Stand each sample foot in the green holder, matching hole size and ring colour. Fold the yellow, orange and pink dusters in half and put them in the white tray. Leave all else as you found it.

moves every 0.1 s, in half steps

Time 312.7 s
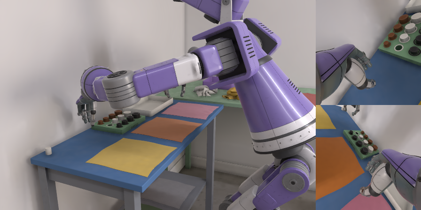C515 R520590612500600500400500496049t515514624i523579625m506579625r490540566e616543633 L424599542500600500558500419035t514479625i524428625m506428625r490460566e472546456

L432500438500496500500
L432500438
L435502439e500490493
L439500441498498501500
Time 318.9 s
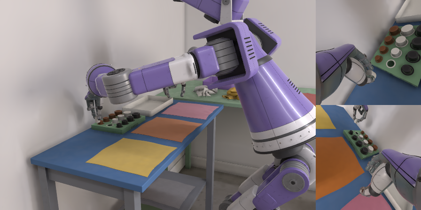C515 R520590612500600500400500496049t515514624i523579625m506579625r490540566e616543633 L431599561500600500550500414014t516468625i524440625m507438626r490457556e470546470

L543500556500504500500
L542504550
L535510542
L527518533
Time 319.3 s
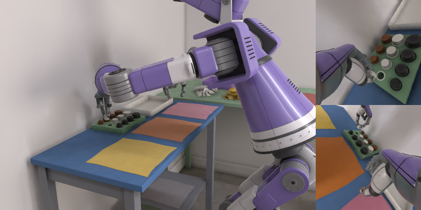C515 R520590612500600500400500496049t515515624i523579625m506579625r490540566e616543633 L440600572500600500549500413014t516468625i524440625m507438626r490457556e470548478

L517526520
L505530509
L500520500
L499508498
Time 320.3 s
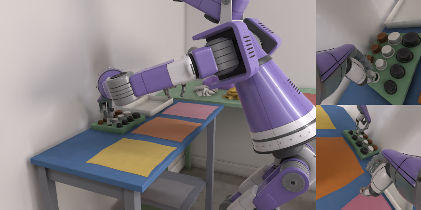C515 R520590612500600500400500496049t515515624i523579625m506579625r490540566e616543633 L441606574500600500549500413014t516468625i524440625m507438626r490457556e471551481

L501510502
L500510500
L500512500
L500512500
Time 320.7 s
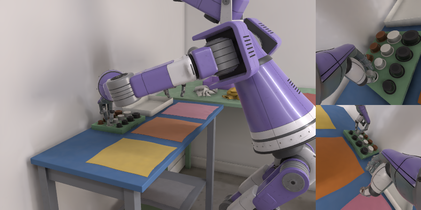C515 R520590612500600500400500496049t515515624i523579625m506579625r490540566e616543633 L442608574500600500549500413014t516468625i524440625m507438625r490457556e471552481

L499498498
hold
hold
hold
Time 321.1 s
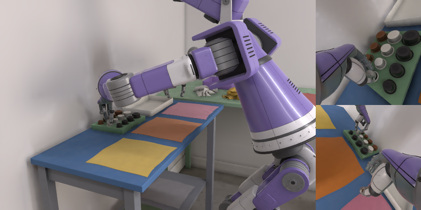C515 R520590612500600500400500496049t515515624i523579625m506579625r490540566e616543633 L441607574500600500549500413014t516468625i524441625m507438625r490457556e471552481

hold
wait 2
L503500501
L503502501
L503504501
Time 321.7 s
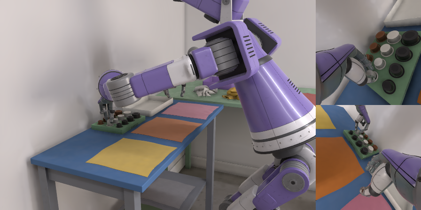C515 R520590612500600500400500496049t515515624i523579625m506579625r490540566e616543633 L442607574500600500549500413014t516468625i524441625m507438625r490457556e471552481

L500506500
L500506500
L500508500
L500508500
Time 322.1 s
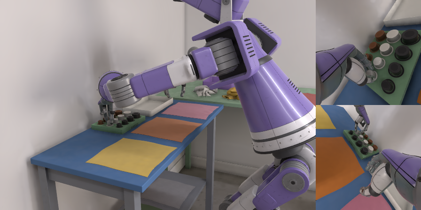C515 R520590612500600500400500496049t515515624i523579625m506579625r490540566e616543633 L442609574500600500549500413014t516468625i524441625m507438625r490457556e471553481

L500506500
L500504500
L500504500
L500506500t499485495m499509496
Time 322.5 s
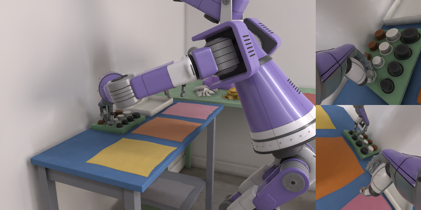C515 R520590612500600500400500496049t515514624i523579625m506579625r490540566e616543633 L442610574500600500549500413014t516468625i524441625m507438625r490457556e471553481

hold
L500500500
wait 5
Lt500487496i499504499m500507497
Lt500495499i500502500m500503499
Lt500501500i500499500m500499500
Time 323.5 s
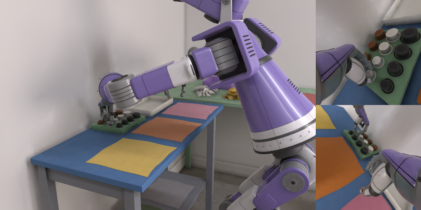C515 R520590612500600500400500496049t515514624i523579625m506579625r490540566e616543633 L442610574500600500549500413014t515468625i524440625m506438625r490457556e472553481

hold
Lt500502500i500498500m500498500
Lt500502500i500498500m500498500
Lt500505500i500495500m500496500
Li500495500m500496500r500502505
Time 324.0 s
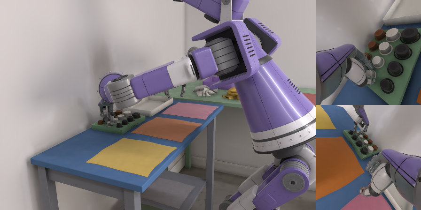C515 R520590612500600500400500496049t515514624i523579625m506579625r490540566e616543633 L442610574500600500549500413021t515472625i524437625m506435625r490457556e472553481

Lt500503500i500495500r500501505
Lr500501505
Lr500501505
Lr500501505
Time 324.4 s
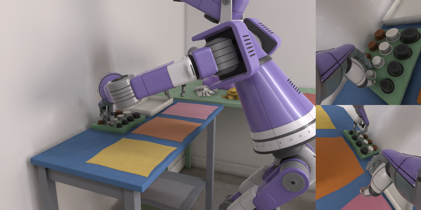C515 R520590612500600500400500496049t515514624i523579625m506579625r490540566e616543633 L442610574500600500549500413028t515475625i524432625m506432625r490459562e472553481

Lt500499500
hold
Lr500500501
Lt500501500i500499500m501499500
R497500490500502500500 L500488500t500507500i500493500m501494500
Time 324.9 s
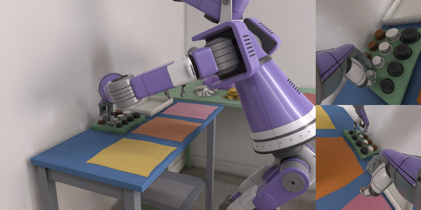C515 R520590612500600500400500496049t515514624i523579625m506579625r490540566e616543633 L442610574500600500549500413028t515475625i524432625m506431625r490460566e472553481

R490500480 L500474500t500512500i500489500m500489500
R486502469500504500500 L499462498
R483502464500506500500 L501458495
R481502457500506500500 L504460479
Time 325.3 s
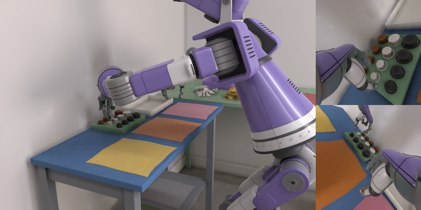C515 R517590605500600500400500500049t515515624i523579625m506579625r490540566e611547633 L442602573500600500549500413049t515486625i524421625m506421625r490460566e471550480

R479502454500506500500 L507468461500498500500
R478504448500508500500 L511484444500494500500
R476504444500508500500 L515494435500490500500
R474504441500508500500 L516500430499486498500
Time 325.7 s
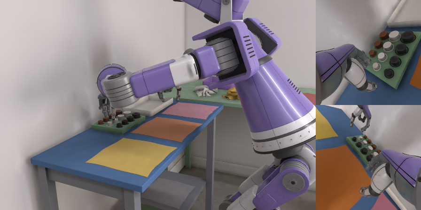C515 R512591594500600500400500505049t515514624i523579625m506579625r490540566e601556632 L445598561499600500554500416050t515486625i524421625m506421625r490460566e470549468

R473502435500510500500 L516500425499486498500
R470502431500510500500 L517500420500486500500e513488425
R468504431500510500500 L518500417500484500500
R468506428500510500500 L518500414499484498500
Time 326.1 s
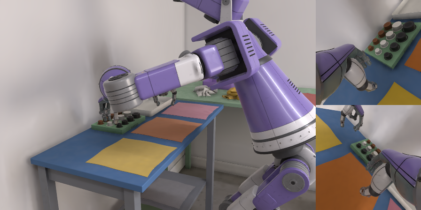C515 R505592579500600500401500513049t515515624i523579625m506579625r490540566e584567627 L449598544499600500563500423050t515486625i524421625m506421625r490460566e474547452

R468506428500510500500e414532458 L518500414499484498500
R468506428502510499500e416528453 L519500411500484500500
R470508427502510499500e419528446 L519502411500484500500
R469510425500510500500e426526442 L519502411499482498500
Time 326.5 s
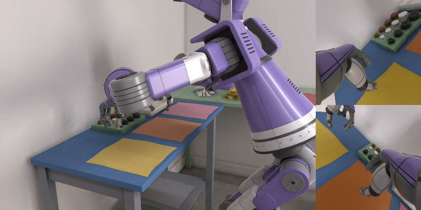C515 R499593564500600500402500521049t515515624i523579625m506579625r490540566e566573616 L453599525499600500572501431050t515486625i524421625m506421625r490460566e481543435

R469514425500510500500e432524438 L520502413499482498500
R470514427500510500500e439520437 L518500414500484500500
R473514428501510502500e443516436 L518500414499484498500
R473512432501510502500e448508440 L518500417499484498500
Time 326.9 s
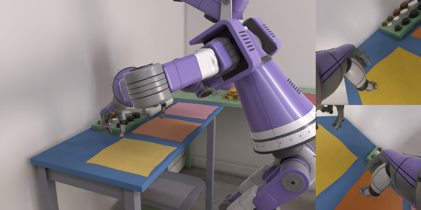C515 R493596548500600501404500528049t515514624i523579625m506579625r490540566e552578603 L457598506500600500580500441050t515486625i524421625m506421625r490460566e491536420

R474512437500510500500e448492452 L516500422500486500500
R475512438500510500500e452488454 L516500425500486500500
R477514442500508500500e460496449 L516502430499486498500
R480518447498508501500e473506451 L514510438499490498500
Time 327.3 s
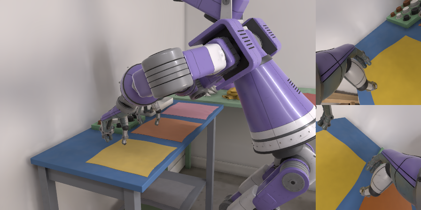C515 R487599535500600501406500535050t515515624i523579625m506579625r490540566e542576592 L461599491500600500586500449050t515486625i524421625m506421625r490460566e503527411

R483524456498508501500 L512518446500492500500
R488532472500506500500 L506530464
R493538485500506500500 L505542481
R497538495 L501542495
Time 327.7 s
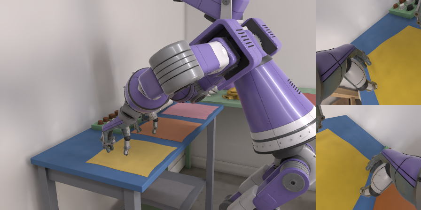C515 R485606530501600500408500540049t515514624i523579625m506579625r490540566e541579584 L462606484500600500587500451050t515486625i524421625m506421625r490460566e508524408

R500532500500504500500 L500536500
R501520502 L500522500
hold
hold
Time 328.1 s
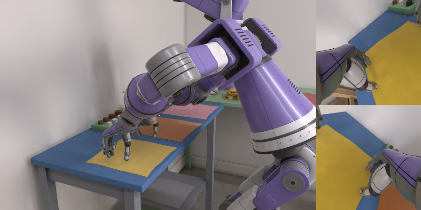C515 R485610530501600501409500541049t515514624i523579625m506579625r490540566e542581584 L462610484500600500587500451050t515486625i524421625m506421625r490460566e506526409

hold
R500510500 L500510500
R500522500 L500522500
R500526500 L501526502
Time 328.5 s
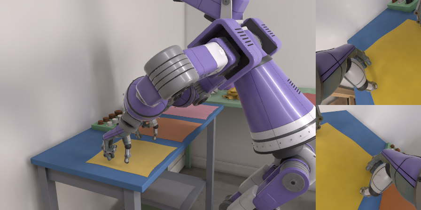C515 R485613530501600501409500541049t515514624i523579625m506579625r490540566e543582584 L462613484500600500587500451050t515486625i524421625m506421625r490460566e505527409

R500524500 L499522503
R500516500 L501514502
L500506500
hold
L500500500
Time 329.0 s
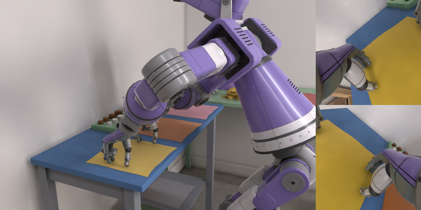C515 R485615530501600501409500541049t515514624i523579625m506579625r490540566e544583584 L462615484500600500587500451050t515486625i524421625m506421625r490460566e504529410

hold
R500502500 L500502500
R500504500 L500504500
R500506500 L500506500
R500508500 L500506500
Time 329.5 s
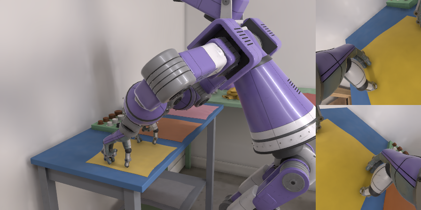C515 R485616530501600500409500541049t515514624i523579625m506579625r490540566e545583584 L462616484500600500587500451050t515486625i524421625m506421625r490460566e503529410

R500508500 L500506500
R500506500 L500506500
R500508500
hold
R500508500500500500500t500500501m500501501 Lt500499499m501500500
R500506500
Rt501500501
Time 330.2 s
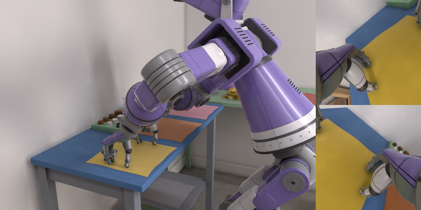C515 R485617530500600500409500541049t514514625i523579625m506579625r490540566e545583584 L462617484499600500587501451050t515486624i524421625m506421625r490460566e503529411

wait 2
Rt501505500i500495500m500495500 Lt500495500i500505500m500504500
hold
R500506500 L500506500
Ri500496500m500499500 Lt500495500i499505500m500504500
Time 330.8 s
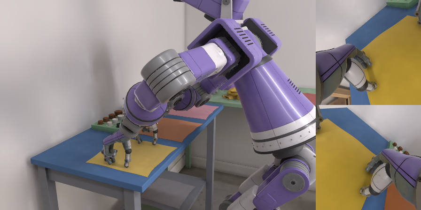C515 R485617530500600500409500541046t515515625i523575625m506577625r490540566e545583584 L462617484499600500587501451047t515485624i524424625m506422625r490460566e503529411

Rt500501500i500496500m500501500 Lm500504500
Ri500496500m500501500 L502504499i500505500m500504500
Ri500496500 Lt500495500i500506500m500505500
Ri500496500 Lt500495500i500506500
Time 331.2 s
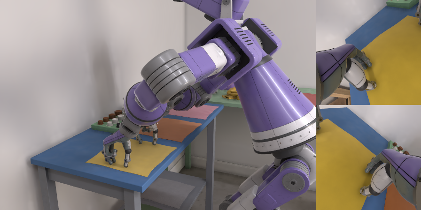C515 R485617529500600500409500541044t514515625i523570625m506577625r490540566e545583584 L462616484499600500587501451041t515482624i524426626m506426625r490460566e503529411

Ri500496500 L502506499i500506499m500505500
Ri500496500 Lt500496500i500502499m500505500
Ri500496500 Lt500496500
Ri500496500 Lt501496500m500505500
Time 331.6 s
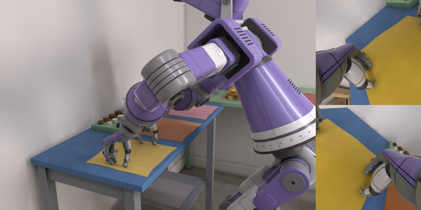C515 R485617529500600500409500541041t514515625i523565625m506577625r490540566e545583584 L462616484499600500587501451035t514479624i524429625m506430625r490460566e503529411

Ri500496500 Lt501495500
Ri500496500 Lm500501500
Ri500496500 Lt500494500
Ri500495500
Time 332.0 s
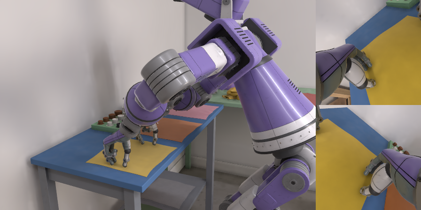C515 R485617529500600500409500541039t514515625i523561625m506577625r490540566e545583584 L462616484499600500587501451033t515478625i524428625m506430626r490460566e503529411

Ri500495500 L499504498t500494500
Ri500495500 Lt501497499
Ri500494500 Lt501487497i499505499m500507498r500500499
Ri500493499 Lt502476493i499510498m500512496r500500497
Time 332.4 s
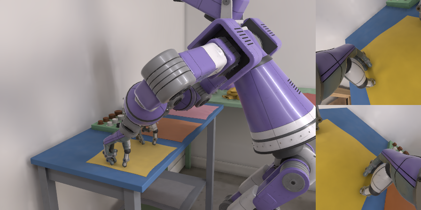C515 R485617530500600500409500541037t515515625i524557626m506577625r490540566e545583584 L462616484500600500587500451029t515474624i524429625m506431625r490460566e503529411

Rt501510499i499496498m500497499r500500499 Lt503472490i498513497m499514495
Rt502522496i498491496m500491498r500500497 L500504500t502480492i499511497m499511496r500500497
Rt503532492i497488494m500486496 Lt501489496i499508498m500507498r500500497
Rt503532491i498489495m500487497r500500497 L500502500i500506499
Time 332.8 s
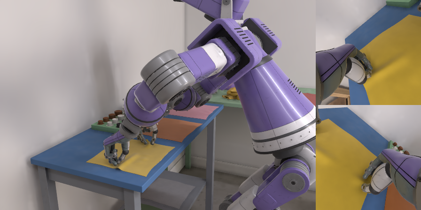C515 R486617529500600500409500541012t516531622i522547623m506569623r490540564e545583584 L462617484500600500587500451000t517449617i523440622m506445621r490460562e503530411

R498500501i498491497m500490498r500500497 Lt498518508i501494503m501494505r500500504
Rt502517494i497489497m500494499r500500497 L500500500t498513507i501497503m500498504
Rt503517494i497488496m500495499r500500497 Lt498510506i501498502m500499503
Rt504517494i497486494m500495499r500500497 Lt499500502i501500502m500502502
